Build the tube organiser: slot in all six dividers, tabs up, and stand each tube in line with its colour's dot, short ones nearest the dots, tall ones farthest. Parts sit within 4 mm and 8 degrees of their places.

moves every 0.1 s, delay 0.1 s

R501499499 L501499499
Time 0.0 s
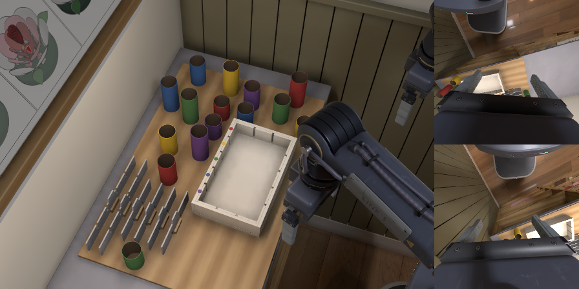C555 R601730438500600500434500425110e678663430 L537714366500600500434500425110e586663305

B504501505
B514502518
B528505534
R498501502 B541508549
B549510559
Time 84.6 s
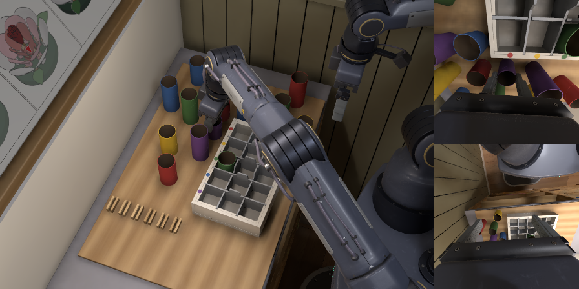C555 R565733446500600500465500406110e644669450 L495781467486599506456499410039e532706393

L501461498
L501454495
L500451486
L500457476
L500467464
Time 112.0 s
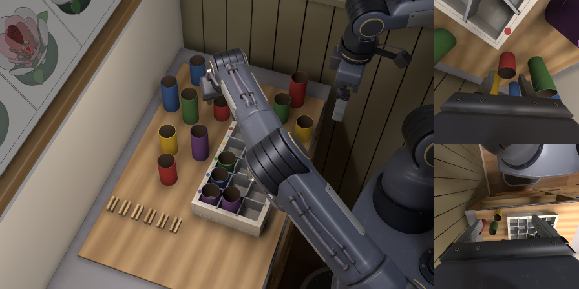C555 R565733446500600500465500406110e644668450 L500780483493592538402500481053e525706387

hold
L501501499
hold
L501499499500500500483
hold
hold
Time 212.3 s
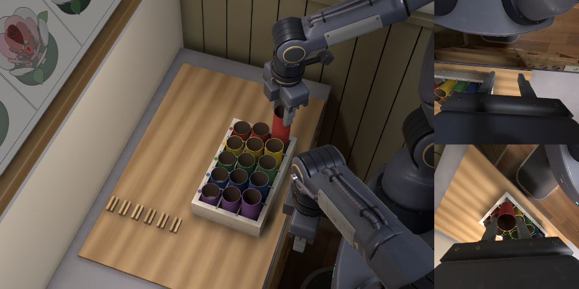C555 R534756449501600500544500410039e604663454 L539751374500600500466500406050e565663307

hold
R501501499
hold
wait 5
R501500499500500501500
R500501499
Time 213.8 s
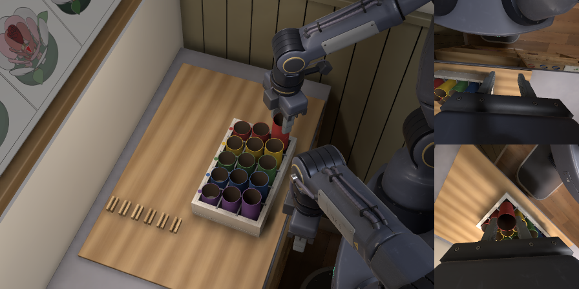C555 R534761449500600500544500410039e602664454 L539751374500600500466500406050e565663307

R501505499
R501505499
R501505499
R501506500
R501505500
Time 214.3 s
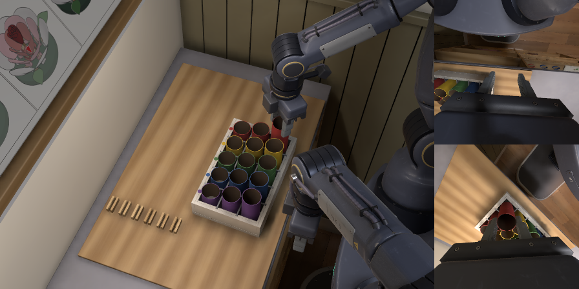C555 R534764449500600500544500410039e601664455 L539751374500600500466500406050e565663307

R501505500
R501505499
R501505499
R501505500
R501505500
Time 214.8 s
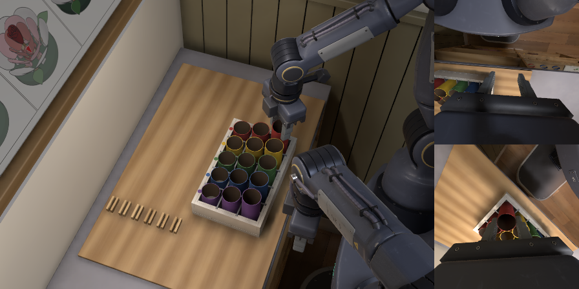C555 R534767449500600500544500410039e599664455 L539751374500600500466500406050e565663307

R501505500
R501505499
R501504499499500500510
hold
hold
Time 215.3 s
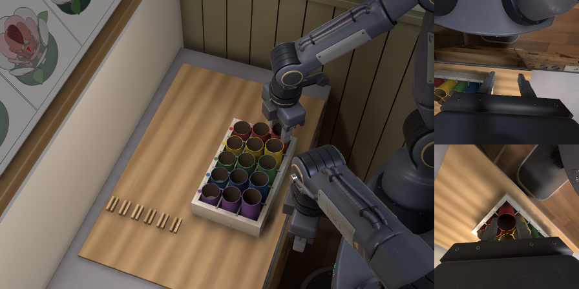C555 R534769449500600499544499410039e597665455 L539751374500600500466500406050e565663307

hold
hold
hold
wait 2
R501489500
R501477500501501500513
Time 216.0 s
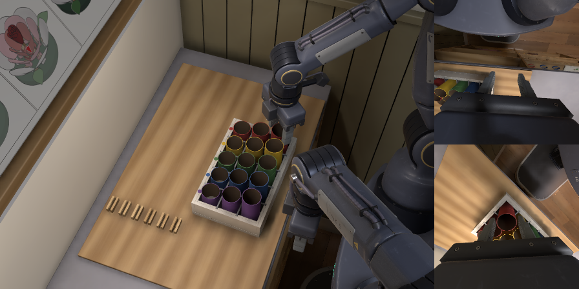C555 R534768449500600499544499410049e598665455 L539751374500600500466500406050e565663307

R501465499501505500500
R501458499500509500500
R501461500500512500500
R501470500500513500500
R501480499500511500500
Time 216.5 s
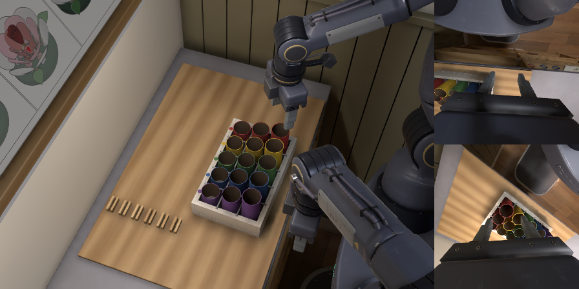C555 R534748449499600500526500403062e608663454 L539751374500600500466500406050e565663307

R501487499500509500500
R500490500500509500500
R500489500500510500500
R501488500500512500500
R501489499500513500500
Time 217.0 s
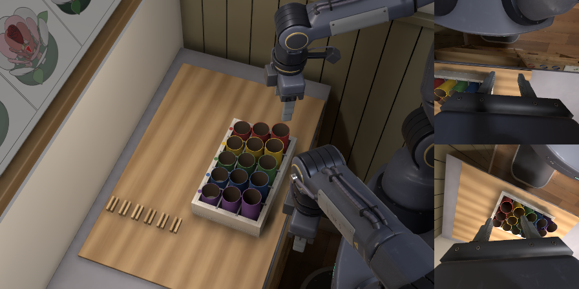C555 R534743449499600500509500400062e610663453 L539751374500600500466500406050e565663307

R501495499500510500500
R501501500500506500500
R501503500
hold
hold
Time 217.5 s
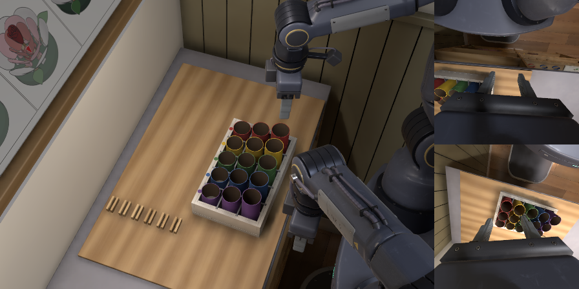C555 R534742449500600500498500400062e610663453 L539751374500600500466500406050e565663307

hold
hold
hold
hold
hold
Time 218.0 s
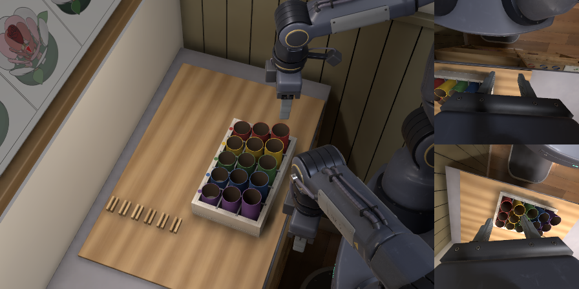C555 R534742449500600500499500400062e610663453 L539751374500600500466500406050e565663307

hold
hold
hold
hold
hold
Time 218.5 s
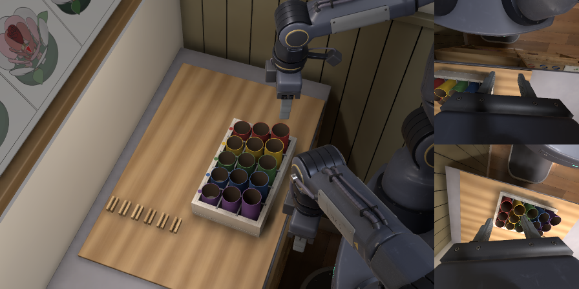C555 R534742449500600500499500400062e610663453 L539751374500600500466500406050e565663307

done
